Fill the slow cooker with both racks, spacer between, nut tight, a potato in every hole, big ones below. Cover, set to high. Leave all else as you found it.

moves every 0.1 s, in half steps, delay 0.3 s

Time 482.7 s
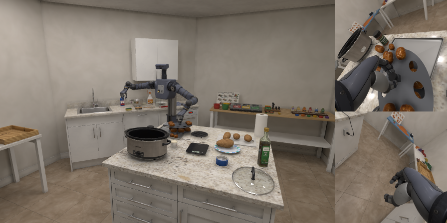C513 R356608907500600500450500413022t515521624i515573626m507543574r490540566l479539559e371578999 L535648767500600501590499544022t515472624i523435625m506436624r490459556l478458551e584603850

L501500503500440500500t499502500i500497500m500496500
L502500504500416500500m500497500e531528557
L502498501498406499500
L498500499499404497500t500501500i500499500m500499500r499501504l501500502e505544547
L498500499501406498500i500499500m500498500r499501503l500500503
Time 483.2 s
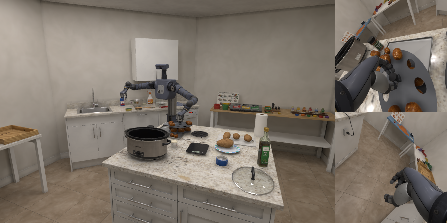C513 R356608907500600500450500413022t515521624i515573626m507543574r490540566l479539559e371578999 L536648767500600501590499543028t515475624i524432625m506432625r491459556l478459552e583601846

L498500499498402499500i500499500l500501503e480544518
L500502500498400499500r500500505
L498500499498400499500l500500502
L498500499501400498500m500500501r500500504l501500502
L498500499501400498500r500500502e443520455
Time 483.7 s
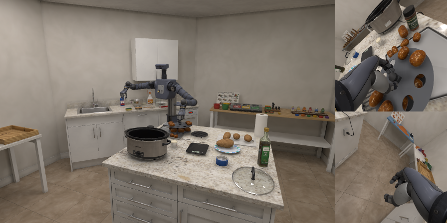C513 R356608907500600500450500413022t515521624i515573626m507543574r490540566l479539559e371578999 L536648767500600501522499598031t515476624i524430625m506430625r490460560l478460555e584611857

L498500499501404498500t500494500i500506500m500505500r500500502l501501503
L500500500502412497500t500488500i500512500m500512500
L499500502502430497500t500496499i500501499m500502499e440508460
L500500500501462498500t501492498i499500499m500500499r500500498l500500499
Lt503487496i499502498m500503497r500500497l501500497
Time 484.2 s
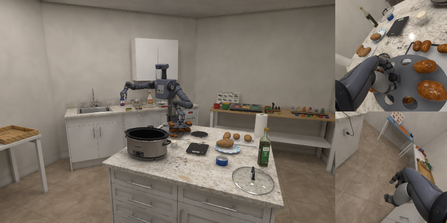C513 R356608907500600500450500413022t515521624i515573626m507543574r490540566l479539559e371578999 L535648766499600500436499577027t515475625i524433625m506432625r490460565l479461558e570619849

L502500501t503487496i499504499m500505497
L502498501501500498500t502485496i499506499m500508498r500500497l501499497
Li499506499r500500497
Ll500500498
L502498501500510500500r500500497l500500498
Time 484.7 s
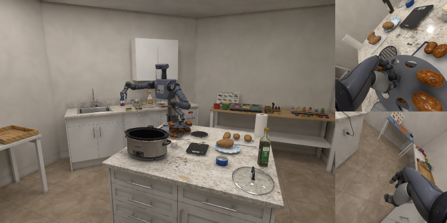C513 R356608907500600500450500413022t515521624i515573626m507543574r490540566l479539559e371578999 L535648767500600501419500559022t515471624i524435625m506434624r490460563l479461556e562620844

L502498501499536502500l500500498
L503500499499564502500r500499497l500499498
L503500499500582500500
L502500501500592500500
L503500499501596503500t499485496r500499499l500499499
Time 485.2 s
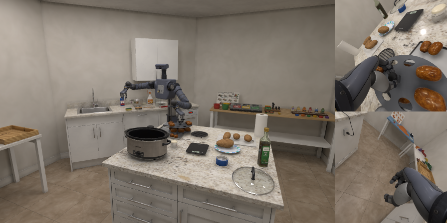C513 R355608907500600500450500413022t515521624i515573626m507543574r490540566l479539559e371578999 L535648767500600500431500573021t516472624i523436625m506435625r490460559l479460553e565620846

L503500499501598503500
L502500501499596502500
L503500499499596502500t498486496r499499499
L503500499499594502500
L503498499499592502500
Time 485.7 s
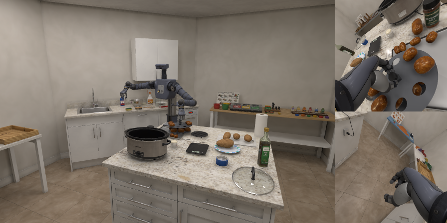C513 R356608907500600500450500413022t515521624i515573626m507543574r490540566l479539559e371578999 L535648767500600501512499599021t517472624i523435625m506435625r490458557l478459551e582613856

L501500498500594500500
L501500498500594500500t498491497i500505498m500505498
L501500498501586503500t500497500i500501500m500501500
L501500498501564503500t500501500i500499500m500499500
L501498498502508501500t500502500i500497500m500497500
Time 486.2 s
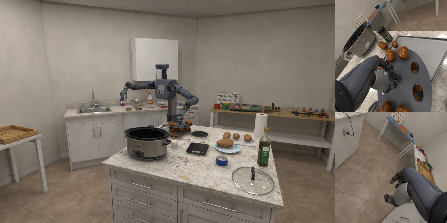C513 R356608907500600500450500413022t515521624i515573626m507543574r490540566l479539559e371578999 L536648767501600500584499554021t516471624i523435625m506435625r490458556l478458551e586603852

L502500501500452500500t499503500i500497500m500496500
L501500503500422500500i500497500
L501498503500412500500e524524551
L500498500500410500500m500499500r500500501e504544544
L498502499500408500500t499501500r500501504l500501504
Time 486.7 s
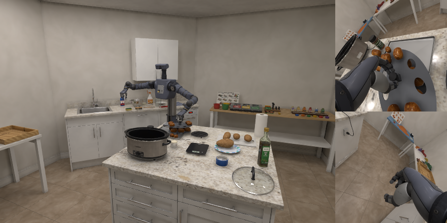C513 R356608907500600501450500413022t515521624i515573626m507543574r490540566l479539559e371578999 L536648766501600501589499546028t517475624i524432625m506431625r490458556l478458551e584600847

L497502498500406500500i500499500l500501503e484538516
L498502499500406500500r501503504l501502506
L499500502500404500500t499501500r500501505l501501504
L499500502501404498500l501501504
L498500499501404498500r500499503l500500502
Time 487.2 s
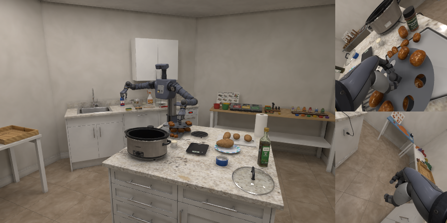C513 R356608907500600500450500413022t515521624i515573626m507543574r490540566l479539559e371578999 L536648766500600501523499597031t516476625i524430625m506430625r490459560l478460554e585609857

L498502499501404498500t499496500i500503500m500503500r500500502l500500502e440514449
L498502499503412499500t500488500i500511500m500512500r500500502
L500500500503424499500i500512500
L499500502504454498500t501496499i500499500m500500499r500499500l500500499
L499502502502484497500t503490496i499498498m500500497r500500498l500500498
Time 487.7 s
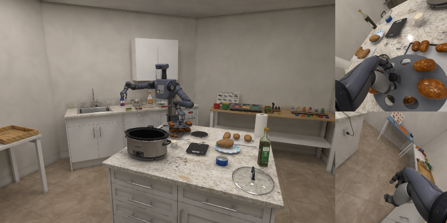C513 R356608907500600500450500413022t515521624i515573626m507543574r490540566l479539559e371578999 L536648766499600499439500579029t515475625i524431625m506431625r490460565l479461559e572617850

Lt503485495i498501498m499503496r500500497l501500497
Li499504498r500500497
L503498499502502501500t503485496i499507499m500507498r500500497l501499497
L504500498502526501500m500507498r500500497
L504500498502554501500r500500497l500500498
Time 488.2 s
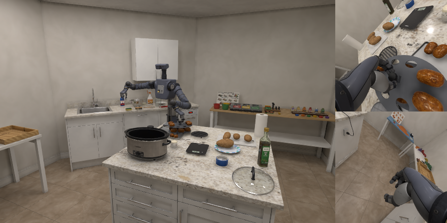C513 R356608907500600500450500413022t515521624i515573626m507543574r490540566l479539559e371578999 L535648767500600500419500559022t514472624i523434625m506434624r490460564l479461558e563619844

L501498498502576501500t502485496r500500497l500500498e567474532
L501500498500588500500m500505498l500500498
L501500498500592500500t500485496r500499497l500499498
L501498498500594500500
L501500498500594500500
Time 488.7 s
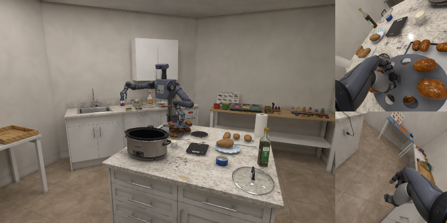C513 R356608908500600500450500413022t515521624i515573626m507543574r490540566l479539559e371578999 L536648767500600501452499588022t515472624i523435625m506436624r490460560l479460554e572616849

L501500498501594503500t499485496r500499499l500499498
L501500498501594503500
L501500498499594502500
L501498498499594502500r499499499
L501498498499594502500t499488497i500505499m500504499
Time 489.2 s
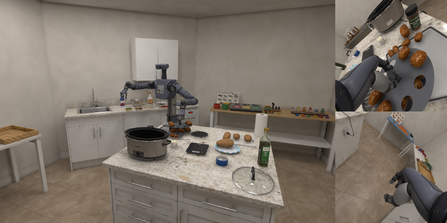C513 R356608908500600500450500413022t515521624i515573626m507543574r490540566l479539559e371578999 L536648767500600501536499593021t515472624i523435625m506436624r490459557l478459552e586608856

L499498497499586502500t500496499i500502499m500502499r500499500
L498498499499570502500t500501500i500499500m500499500r501501501
L500498500501520503500t500502500i499498500m500498500
L500498500502464501500t499503500i500497500m500497500
L501500503500430500500i500497500m500497500
